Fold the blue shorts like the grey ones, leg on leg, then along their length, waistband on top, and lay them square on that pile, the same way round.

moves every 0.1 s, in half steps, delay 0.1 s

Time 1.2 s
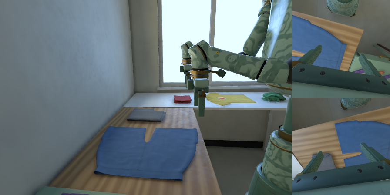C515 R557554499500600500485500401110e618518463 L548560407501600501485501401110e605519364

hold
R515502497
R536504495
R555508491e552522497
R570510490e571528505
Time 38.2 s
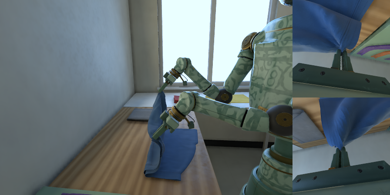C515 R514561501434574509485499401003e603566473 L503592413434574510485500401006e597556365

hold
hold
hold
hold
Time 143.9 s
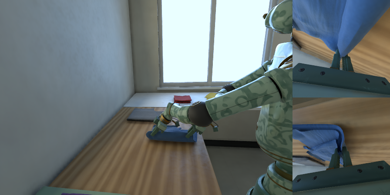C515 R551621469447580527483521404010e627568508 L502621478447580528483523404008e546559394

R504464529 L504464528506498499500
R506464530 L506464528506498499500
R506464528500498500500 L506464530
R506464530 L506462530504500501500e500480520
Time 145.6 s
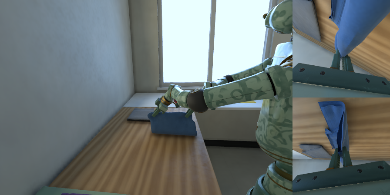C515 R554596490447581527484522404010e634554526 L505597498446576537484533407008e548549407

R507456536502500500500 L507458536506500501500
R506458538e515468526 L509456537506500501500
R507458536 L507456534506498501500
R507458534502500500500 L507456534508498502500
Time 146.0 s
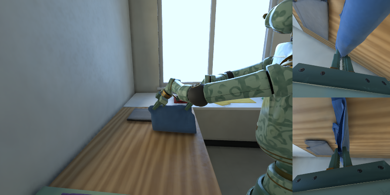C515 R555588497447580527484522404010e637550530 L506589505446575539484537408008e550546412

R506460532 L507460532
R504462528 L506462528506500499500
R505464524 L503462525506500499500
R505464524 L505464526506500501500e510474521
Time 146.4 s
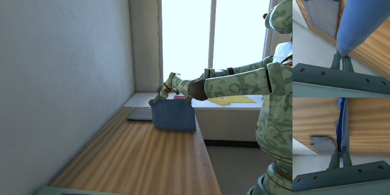C515 R556580503447580528484523404010e640544534 L508581512446573542485541410008e553541418

R505464526502500498500 L505464524504500501500
R505464526 L507462524504500501500
R505464526 L505462526506500501500
R505464526 L505464526506500501500
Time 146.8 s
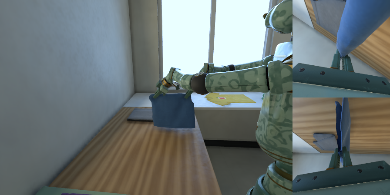C515 R557572509448580528484524404010e642540537 L509573518446571544485543411008e556536422

R505464526500502498500 L507464526506500499500
R507462526 L507464524506500499500
R505462524 L505464524
R506466522502500500500 L505464524504500501500
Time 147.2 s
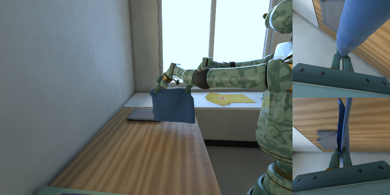C515 R558565515449581529484524404010e645535539 L509566523446570547485547413008e560532427

R503478515 L505476515
hold
R500498498
hold
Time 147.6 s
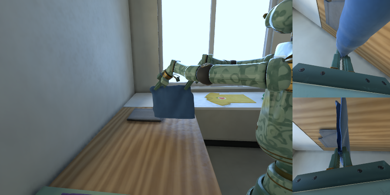C515 R558561517449581529484524404010e646533540 L510562526446569548485548414008e564528431

hold
hold
R502498498
hold
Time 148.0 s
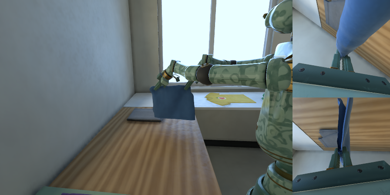C515 R559561517448581529484524404010e646533540 L510562526446569548485548414008e564528431

R502498498
hold
R502498498
hold
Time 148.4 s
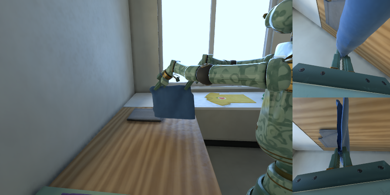C515 R559561517448581529484524404010e646533540 L510562526446569548485548414008e564528431

hold
hold
hold
hold
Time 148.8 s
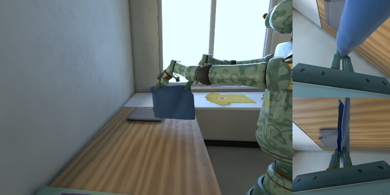C515 R559561517449581529484524404010e646533540 L510562526446569548485548414008e564528431

hold
hold
hold
hold
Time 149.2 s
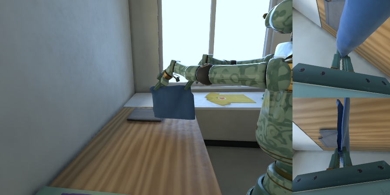C515 R559561517449581529484524404010e646533540 L510562526446569548485548414008e564528431

hold
hold
hold
hold
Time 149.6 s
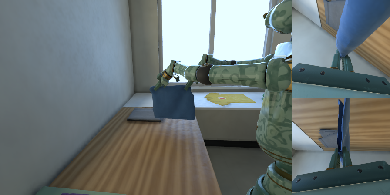C515 R559561517449581529484524404010e646533540 L510562526446569548485548414008e564528431

hold
hold
hold
hold
hold
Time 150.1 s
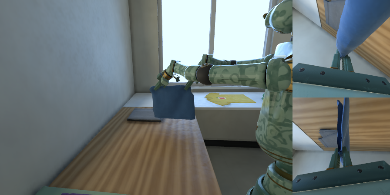C515 R559561517449581529484524404010e646533540 L510562526446569548485548414008e564528431

hold
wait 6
B502499499
B504498499
B505497500
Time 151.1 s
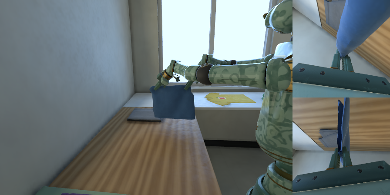C515 R559561518449580530483524404010e646533540 L510562526446569548485548414008e564528431

B507495500
B509494500
B510493500
B511492500
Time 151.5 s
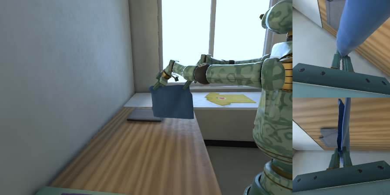C515 R557561521449580530483524404010e645533544 L508562530446569548485548414008e562528435

B513491500
B514491500
B515490500
B517489500
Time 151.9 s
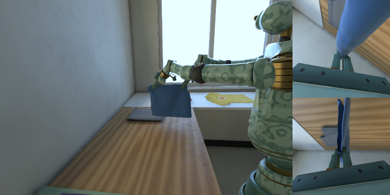C515 R555561528449581529483524404010e642533550 L506562536446569548485548414008e560528441

B518488500
B519487500
B520486500
B521485500
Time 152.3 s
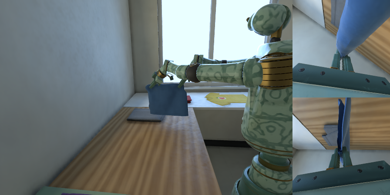C515 R551561538449581530483524404010e638533561 L502562546446569548485548414008e556528452

B522485500
B523485500
B523484499
B524484499
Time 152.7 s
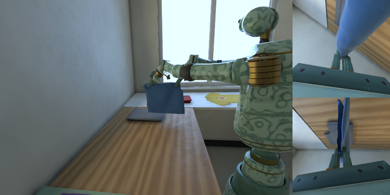C515 R546561549449581530483524404010e634533572 L497562557446569548485548414008e551528463

B524484500
B525483500
B525483500
B525483500
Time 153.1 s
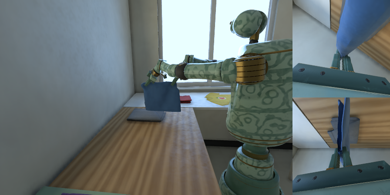C515 R542561559449581530483524404010e630533580 L493562568446569548485548414008e548528472

B525483500
B525483500
B525483500
B525483500
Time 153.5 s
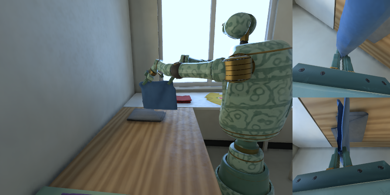C515 R537561571449581530483524404010e625533593 L489562580446569548485548414008e543528484

B524484499
B524484499
B523484500
B522484500
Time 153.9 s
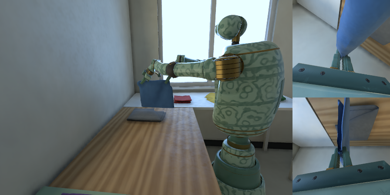C515 R533561583449581530483524405010e621533604 L484562592446569548485548414008e538528496

B522485500
B521486500
B520487500
B519487500
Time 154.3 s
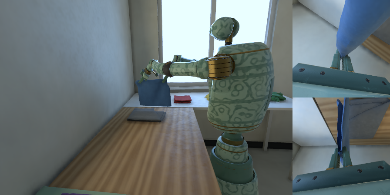C515 R528562595449581530483524404010e616533617 L479562603446569548485548414008e533528509

B518488500
B517489500
B515490500
B514490500
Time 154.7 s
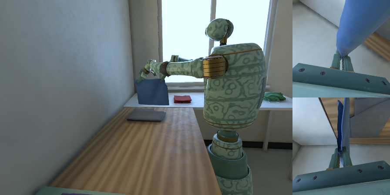C515 R525562603449581530483524404010e612533625 L476562612446569548485548414008e530528517

B513491500
B511492500
B510493500
B508495500
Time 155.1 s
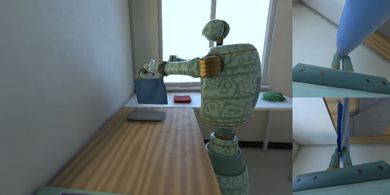C515 R523562608449581530483524404010e610533630 L474562617446569548485548414008e528528521

B507496500
B505496500
B504497500
hold
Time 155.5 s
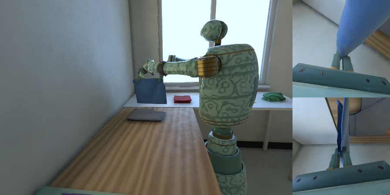C515 R522562611449581530483524404010e609533633 L473562620446569548485548414008e526528525

hold
hold
hold
hold
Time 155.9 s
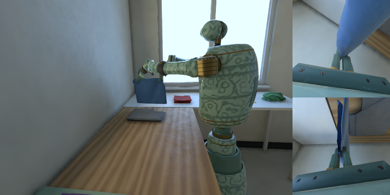C515 R521561611449581530483524405010e609533634 L473562620446569548485548414008e526528525

hold
hold
hold
hold
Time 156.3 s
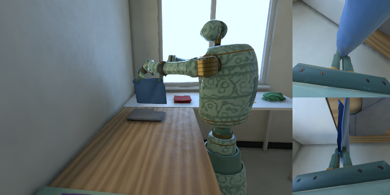C515 R521561611449581530483524405010e609533634 L473562620446569548485548414008e526528525

hold
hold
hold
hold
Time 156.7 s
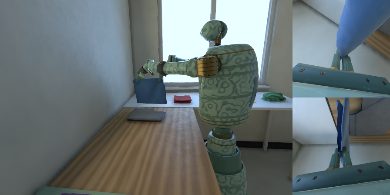C515 R521561611449581530483524405010e609533634 L473562620446569548485548414008e526528525

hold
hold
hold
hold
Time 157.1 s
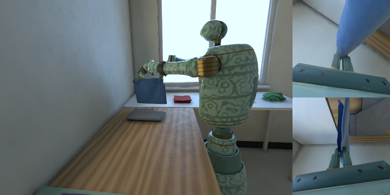C515 R521561611449581530483524405010e609533634 L473562620446569548485548414008e526528525

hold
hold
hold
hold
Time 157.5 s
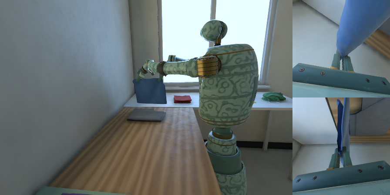C515 R521561611449581530483524405010e609533634 L473562620446569548485548414008e526528525

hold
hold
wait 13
R497506497 L495506497
R491516496502500500500 L489514494
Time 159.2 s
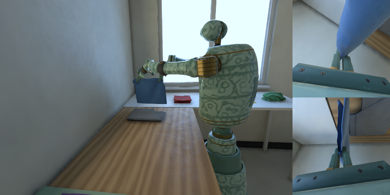C515 R521561611449581530483524405010e609533634 L473562620446569548485548414008e526528525

R487520495502500502500 L487518493
R487518495502500502500 L485518493498500502500
R489518496502498502500 L487518493
R489518494 L490518492
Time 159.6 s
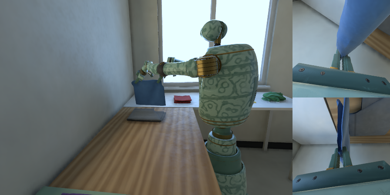C515 R519565611448580530483525405010e607535633 L470566619446569547485547413008e527529525

R491522484502500500500 L491522484
R496530472 L493528474
R497532467502500500500 L495532466
R497532465502500500500 L497532465
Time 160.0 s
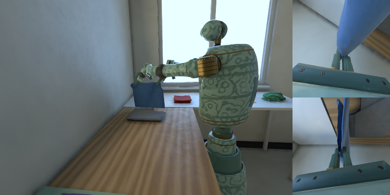C515 R517571608448579531483526405010e605539631 L468571616445569547485547413008e523533522

R499532467502500500500 L497532467
R497530467502500500500 L497532467
R497530467504500501500 L495532466
R498532463504500499500 L495530464502500500500
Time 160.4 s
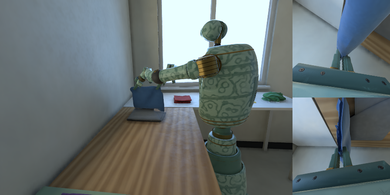C515 R516578601447579532483527405010e601543628 L467579609446569547485547413008e516541512

R498532463 L495532464e476520458
R496530462504500499500 L495532464502500498500
R497532465 L495530464502500498500
R497530465504500501500 L495530464
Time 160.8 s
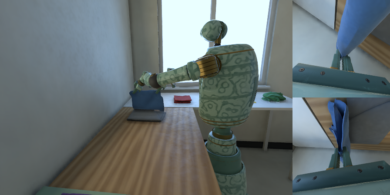C515 R515586593448578534484530406010e596547623 L466586601446569548485548414008e511546504

R497530465504500501500 L497532465502500500500
R496532462504500499500 L497532465
R496532462 L495532464502500500500
R497528467502500500500 L495528466
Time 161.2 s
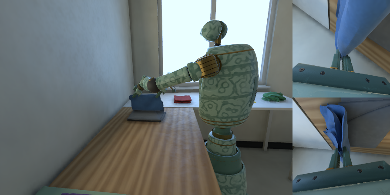C515 R513594584448577537484533407010e591553616 L464594592446568549485549414008e508552493

R500516480502500500500 L498518479502500498500
R502504492
L500500500500500500500
L500498500
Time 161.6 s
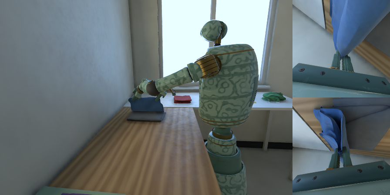C515 R513597581448577538484534407010e590554614 L464598589446568550485550415008e507553491

hold
hold
R500498500 L500498498
hold
hold
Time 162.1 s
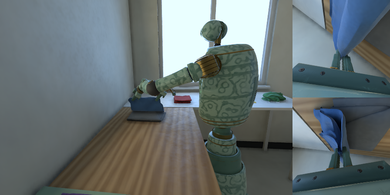C515 R513597581448577537484534407010e590554614 L464597589446568550485550415008e507553491

hold
R499510484502500500500 L499508484
R499520467504500499500 L498520469502500500500
R499526459506500499500 L496526462
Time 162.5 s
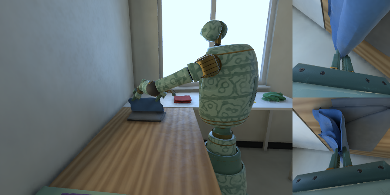C515 R512599579448577538484535408010e589555613 L464599587446568550485550415008e507554489

R498524463504500499500 L496526462502500500500
R500526463504500499500 L498526463502500498500
R500526463504500499500 L498526463502500498500e496508462
R498524461504500499500 L498524463e495506464
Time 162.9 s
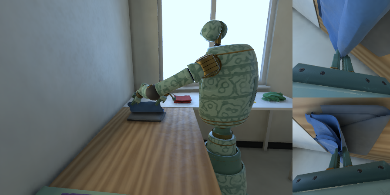C515 R512605571449576541484538409010e586559605 L463605579447568551485552416008e506557481

R498524463504500499500 L497526465502500500500e497508465
R499526467504500501500 L496526469e500512469
R498524471 L496524472502500500500e503510474
R500524473502500500500 L497524475
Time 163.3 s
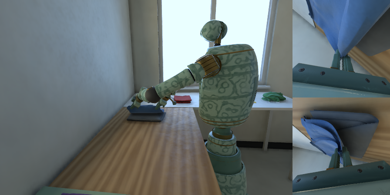C515 R511611563449575543484541410010e582562596 L462611571447567552485553417008e505560473

R500524473502500498500 L499524475502500500500
R500524473 L498524473
R499524475502500500500 L497524475
R497522475 L497524475
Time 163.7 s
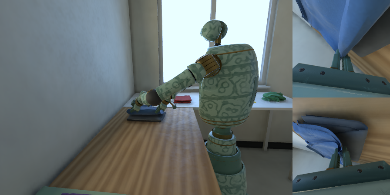C515 R510616558450574544484543411010e581564591 L461616566446566552485554417008e506562469

R499522475502500498500e491502474 L499524475
R499512484 L499512485502500500500
L499504494
R502500500
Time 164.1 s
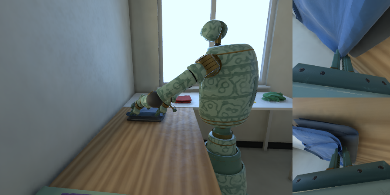C515 R510619554450574546484544412010e580565586 L461620563447566553485555418008e507563466

hold
hold
hold
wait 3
R505500497 L504500499
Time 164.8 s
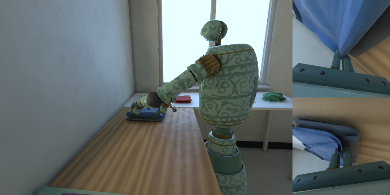C515 R510620554450574545484544412010e580565586 L461620562447566553485555418008e507564466

R507504495500498502500 L509502496498500500500
R509506496 L509504494
R509504496 L509504496
R507502495 L506502499500500498500
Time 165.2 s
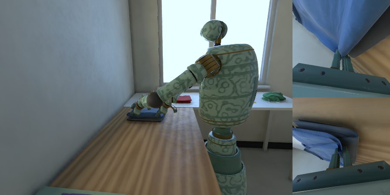C515 R511620554449573545485544411010e580566586 L462621562447566552485554417008e507564465

L504500499
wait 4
L502500500
hold
L502500500
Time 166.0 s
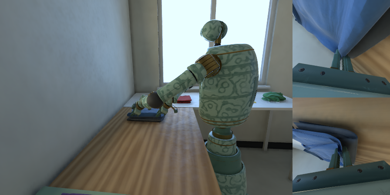C515 R511621554449573545485544411010e581566586 L463621562447567553486554417008e507564465

hold
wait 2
R502498502500502500514 L502496502500500500516
R503496507 L503494507
R502496509 L502492509502500502500
